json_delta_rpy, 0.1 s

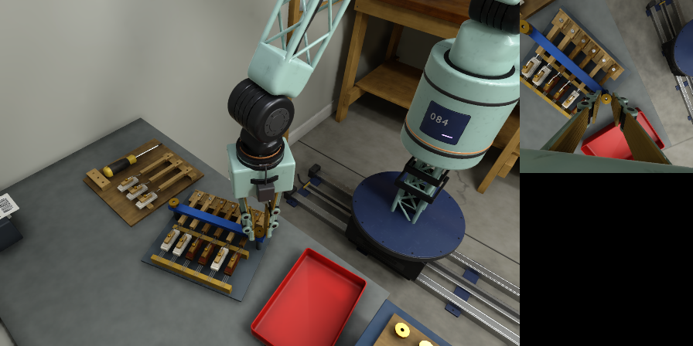R 832 -166 93, 0 0 -100, -80 60 0, 28. Base. Camera 1205 156 785, -53 -46 -72, -66 75 1

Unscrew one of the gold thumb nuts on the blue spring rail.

{"arm": {"grip": 0.08}}
